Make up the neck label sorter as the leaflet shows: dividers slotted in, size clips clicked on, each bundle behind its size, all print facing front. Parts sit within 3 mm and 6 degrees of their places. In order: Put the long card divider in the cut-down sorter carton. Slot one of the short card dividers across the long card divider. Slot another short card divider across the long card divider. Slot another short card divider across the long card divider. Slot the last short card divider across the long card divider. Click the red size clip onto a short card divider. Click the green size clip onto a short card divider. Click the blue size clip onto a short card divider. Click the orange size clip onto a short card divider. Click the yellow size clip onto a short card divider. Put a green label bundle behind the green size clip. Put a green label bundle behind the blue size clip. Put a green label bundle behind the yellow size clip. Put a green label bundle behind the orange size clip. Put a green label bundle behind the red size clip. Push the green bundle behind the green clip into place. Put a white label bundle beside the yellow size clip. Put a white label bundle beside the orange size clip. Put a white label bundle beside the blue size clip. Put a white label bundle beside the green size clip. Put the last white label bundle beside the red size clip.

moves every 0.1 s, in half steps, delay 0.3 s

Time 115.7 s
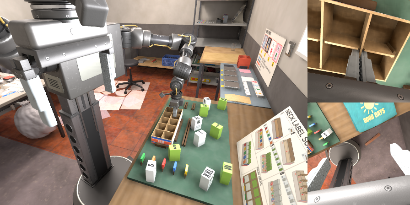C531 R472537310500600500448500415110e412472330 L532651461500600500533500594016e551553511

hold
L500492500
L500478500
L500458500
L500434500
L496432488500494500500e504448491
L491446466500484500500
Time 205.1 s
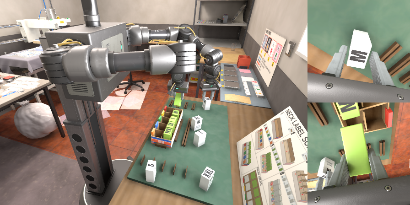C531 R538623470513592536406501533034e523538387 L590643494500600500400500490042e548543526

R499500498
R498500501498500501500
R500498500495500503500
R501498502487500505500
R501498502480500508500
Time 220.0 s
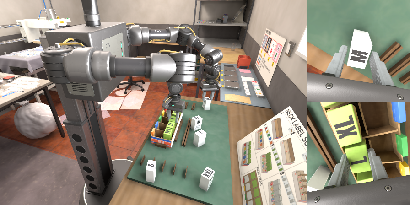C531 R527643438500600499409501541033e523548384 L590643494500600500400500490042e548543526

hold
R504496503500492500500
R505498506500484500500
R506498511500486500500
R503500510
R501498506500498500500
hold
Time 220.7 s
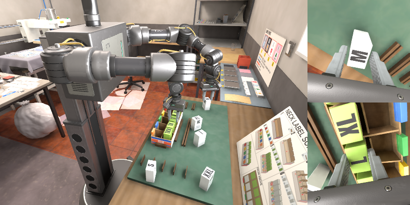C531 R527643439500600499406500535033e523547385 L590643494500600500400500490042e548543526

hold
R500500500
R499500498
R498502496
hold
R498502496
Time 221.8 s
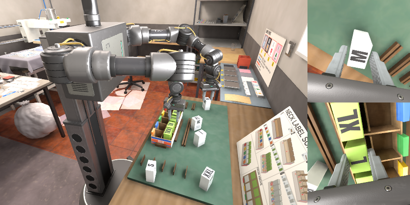C531 R527643439500600499406500534033e523547386 L590643494500600500400500490042e548543526

hold
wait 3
R500494500
R500484500
R500470500
R500456500
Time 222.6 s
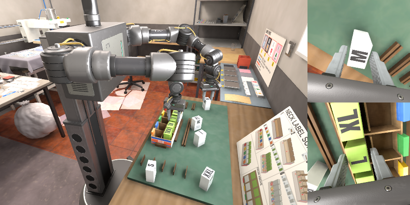C531 R528643439500600499406500534042e523547386 L590643494500600500400500490042e548543526

R501458506
R506474520
R512490539500498500500
R521498561500496500500
R519502567
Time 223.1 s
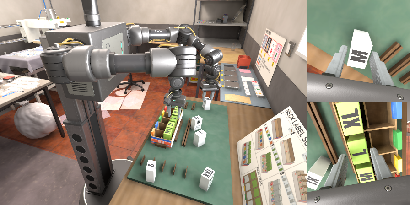C531 R528635440500600499406500534042e523541386 L590643494500600500400500490042e548543526

R515504553502496499500
R510502531
hold
hold
hold
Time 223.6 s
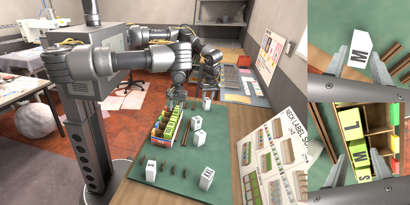C531 R532635453500600500405500531042e521542399 L590643495500600500400500490042e548543526

hold
R499508503
R498516501498502501500
R498520501
R500520500
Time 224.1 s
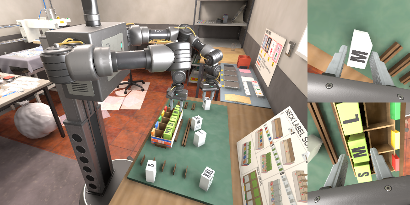C531 R532635454500600500405500531042e521542399 L590643494500600500400500490042e548543526

R500526500
R499530498
R499524498
hold
hold
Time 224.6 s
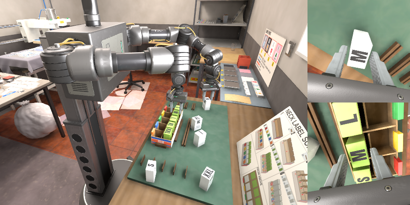C531 R532641454500600499405500532042e520547401 L590643494500600500400500490042e548543526

hold
R500498500502500499460
R500498500500500500460
R502500499500500500460
R500500500
R500500500500500500490
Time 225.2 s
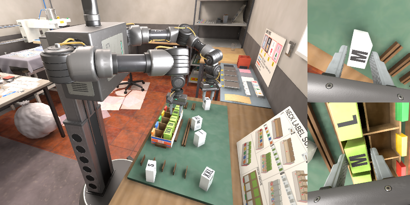C531 R532643454500600500405500532042e520547400 L590643494500600500400500490042e548543526

R500500500500500500490
R500500500500500500490
hold
R500498500
R501498497500502500500
R502498495500504500500
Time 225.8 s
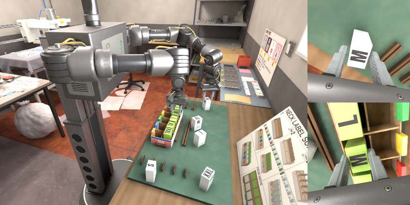C531 R532643454500600499405500532033e520547401 L590643494500600500400500490042e548543526

hold
hold
R500502500
hold
R500502500
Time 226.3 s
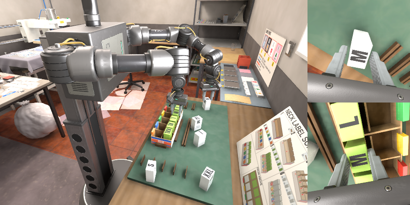C531 R533643453500600499406500533033e520547400 L590643494500600500400500490042e548543526

hold
hold
R500502500500500500510
R500502500500500500509
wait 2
R499492498
R499480498
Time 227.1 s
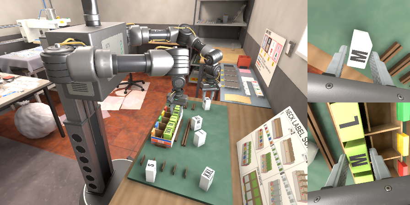C531 R533643453500600499406500533042e520548400 L590643494500600500400500490042e548543526

R499466498
R499456498
R494458489
R488472473500502500500
R480490445
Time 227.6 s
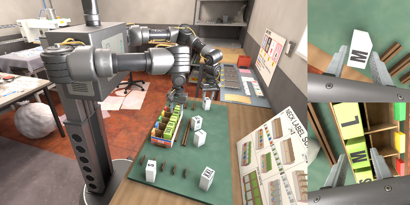C531 R532638453500600500406500533042e521544399 L590643494500600500400500490042e548543526

R471498416500504500500
R466502401
R464504397501504502500
R469506415
R477506440500502500500
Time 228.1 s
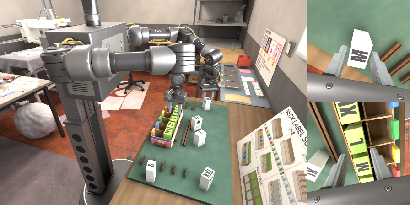C531 R527634438501600500406501535042e523541383 L590643494500600500400500490042e548543526

R486504469
R493502488
hold
hold
hold
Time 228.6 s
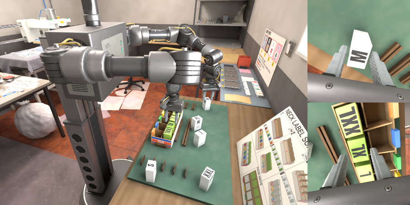C531 R522635425501600500407500537042e523542369 L590643494500600500400500490042e548543526

R500506500500502500500
R501514502
R501520502499502503500
R500520500
R500526500500502500500
R499532498
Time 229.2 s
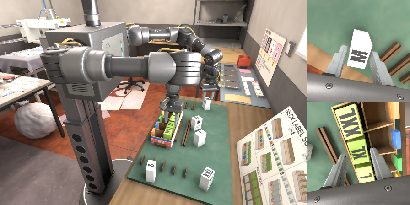C531 R522637425500600500407500537042e523544370 L590643494500600500400500490042e548543526

R499524498e500510504
Re500500500
hold
hold
hold
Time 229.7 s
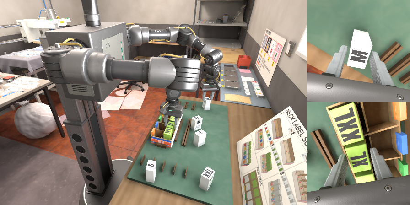C531 R522643425500600500408500538042e523547371 L590643494500600500400500490042e548543526

R500502500500500500460
R500502500500500500460
R500500500500500500460
R500498500500500500466
hold
hold
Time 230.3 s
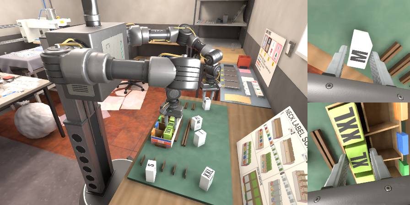C531 R522643425500600500408500538034e523547371 L590643494500600500400500490042e548543526

hold
hold
R500498500500496500500
R499496503500492500500
R500496504500490500500
R501498506
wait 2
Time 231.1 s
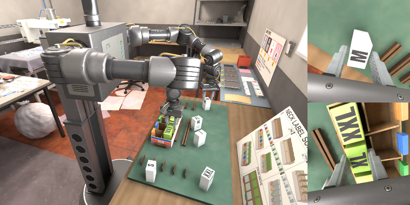C531 R522643425500600500406500535033e523547371 L590643494500600500400500490042e548543526

hold
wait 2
R498500496
R498502496
R498504496
hold
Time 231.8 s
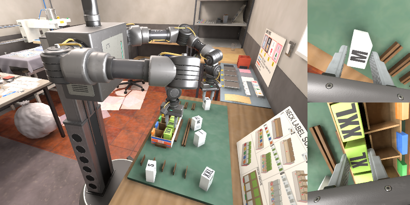C531 R523643426500600500406500534033e523547371 L590643494500600500400500490042e548543526

hold
hold
R500500500500500500510 L498500501500500500460
R500500500500500500509 L500500500500500500460
L500500500500500500460
L500500500500500500490
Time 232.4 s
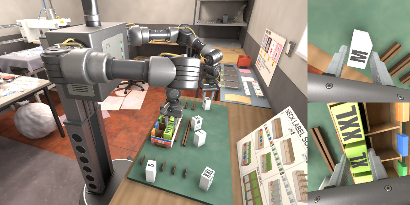C531 R522643425500600500406500534036e523547371 L590643494500600500400500490042e548543526

R500492500 L500490500500500500490
R500476500 L500474500500500500490
R500460500 L487446493499502498500
R499448498 L467418484500506500500
R504454486500502500500 L439402466500510500500e488430529
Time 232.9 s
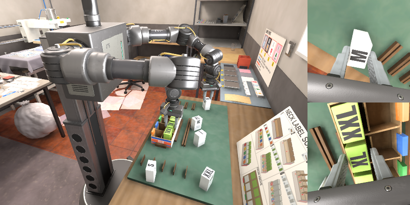C531 R523641425500600500406500534042e523546371 L591641494500600500400500490033e548542527

R513472464500504500500 L409406451500516500500e486430525
R525490432500508500500 L384430439501520502500e488442515
R537500399500514500500 L373462436501522502500
R548500380500516500500 L373484431501522502500
R551500369500518500500 L372496432501524502500
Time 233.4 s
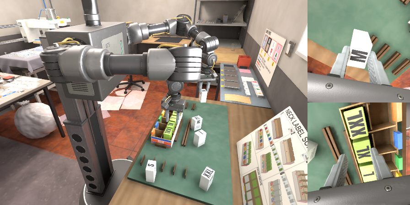C531 R525633419500600500407500536042e522539364 L574621486501600500400501500033e545527533

R553500368500518500500 L369500431499524503500
R552502367500518500500 L369502431499524503500e515498429
R551506369499518498500 L372502434501522502500e515494413
R553508368499518498500 L375504435501522502500e513496396
R550510372500518500500 L393506443501518502500
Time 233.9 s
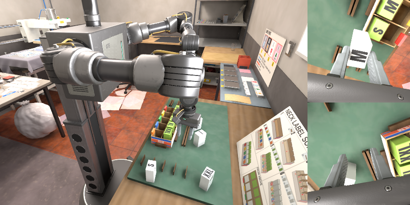C531 R537633388500600500413500549042e514538338 L543619469501600500402501520033e547525524

R551510374500518500500 L420510459499514503500
R542510394499516498500 L452512478499508503500
R531506425499510498500 L480514492
R517504459 L496512500
R507502483498502501500 L501512502
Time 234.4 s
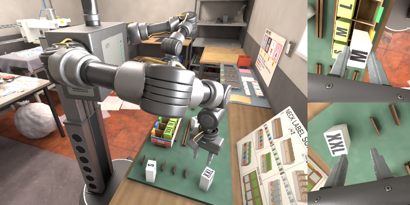C531 R550636357500600501422500562042e506539324 L520621457500600501406500533033e549526504

L500510500
L499508498
hold
hold
hold
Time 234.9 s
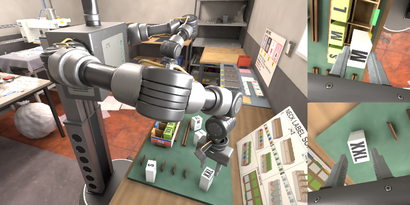C531 R552636352500600500423500564042e505539323 L520623457500600500406500533033e549528503

R501512502 L501506502
R501526502 L502516504
R500536500 L501540502
R500532500502500499500 L501562502
R501520502 L500570500
L500562500
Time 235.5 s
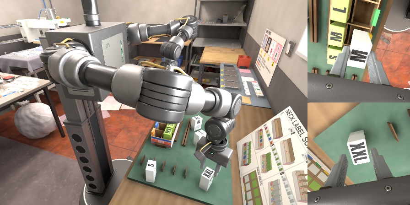C531 R552639352500600500423500564042e506542324 L520626458500600500406500533033e549532503

L498548501
L499532503
L499516503
L501506502
hold
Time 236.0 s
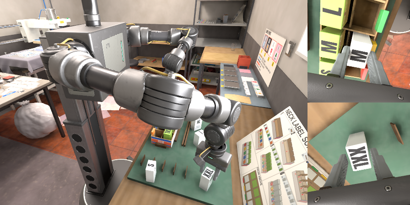C531 R552643352500600500423500564042e506544324 L520640458500600500406500533033e550545502

hold
R500500500500500500460 L500500500501500497510
R500500500500500500460 L500500500501502497509
R500500500500500500461
L500500500500500500500
R500498500 L500498500
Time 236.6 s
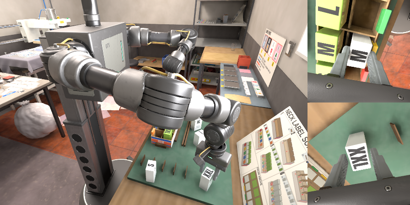C531 R552643352500600500423500564034e506544324 L520642458500600501406500533041e550546502

R500486500 L500486500e502480499
R496466502500502500500e498472496 L502472499e501478497
R490436512500514500500 L500462500
R479416525500532500500 L502462499500502500500
R466408547500560500500e489444492 L519474492498510501500e500468504
